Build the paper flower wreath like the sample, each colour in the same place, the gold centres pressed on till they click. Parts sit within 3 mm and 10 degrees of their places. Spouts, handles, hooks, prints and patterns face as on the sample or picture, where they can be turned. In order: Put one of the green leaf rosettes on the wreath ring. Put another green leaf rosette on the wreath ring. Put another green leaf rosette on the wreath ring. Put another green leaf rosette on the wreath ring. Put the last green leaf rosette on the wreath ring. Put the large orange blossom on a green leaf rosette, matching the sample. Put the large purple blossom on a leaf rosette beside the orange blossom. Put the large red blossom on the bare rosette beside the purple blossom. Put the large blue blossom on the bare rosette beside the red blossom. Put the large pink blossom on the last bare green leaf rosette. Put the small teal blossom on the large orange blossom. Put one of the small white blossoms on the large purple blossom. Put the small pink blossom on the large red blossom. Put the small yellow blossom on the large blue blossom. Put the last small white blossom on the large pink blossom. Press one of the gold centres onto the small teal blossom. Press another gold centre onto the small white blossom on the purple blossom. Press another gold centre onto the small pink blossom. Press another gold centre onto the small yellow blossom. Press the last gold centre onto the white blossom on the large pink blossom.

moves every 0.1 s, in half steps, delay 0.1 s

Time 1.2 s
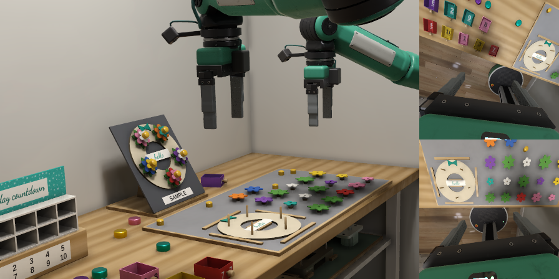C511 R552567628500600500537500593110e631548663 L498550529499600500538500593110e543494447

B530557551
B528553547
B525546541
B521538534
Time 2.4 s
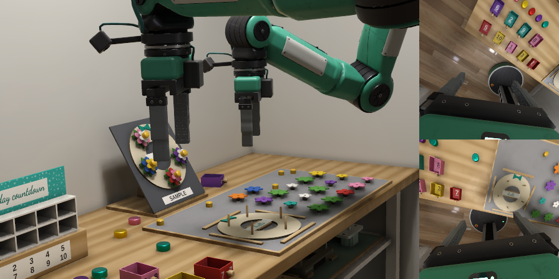C511 R517567585500600500518500598110e587548635 L483550478499600500519500598110e542494406

R507506507500502500460
R518516522500506500460
R535530540500510500463
R544542554500512500500
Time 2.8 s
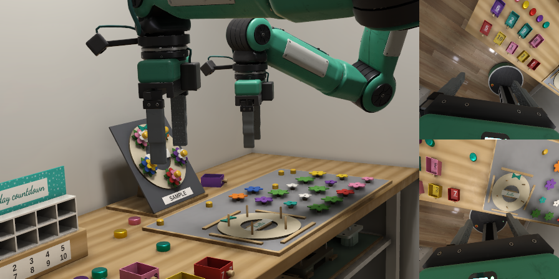C511 R519570589500600500522500598065e592548638 L482550478499600500519500598110e542494406

R552552566500512500500
R557558571500514500500
R560562574500514500500
R558562573500514500500
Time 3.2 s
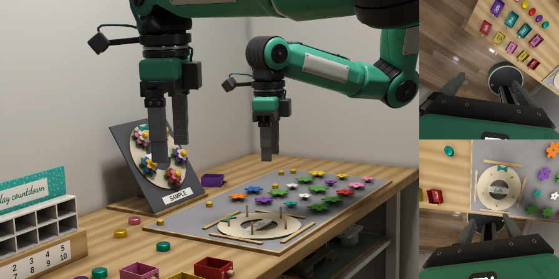C511 R530582603500600500531500595063e610547647 L482550478499600500519500598110e542494406

R558562575500512500500
R560562576500514500500
R560562576502514502500
R560562574502514502500
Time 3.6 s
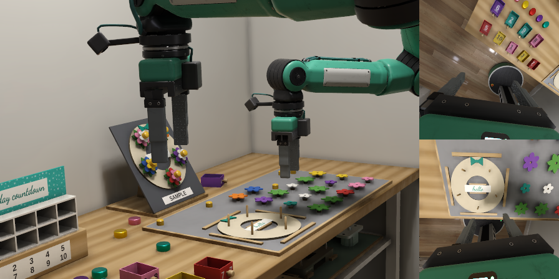C511 R542595618500600500540500591063e628541656 L482550478499600500519500598110e542494406

R560562574500512500500
R558560573500512500500
R553556568500514500500
R546548556500514500500
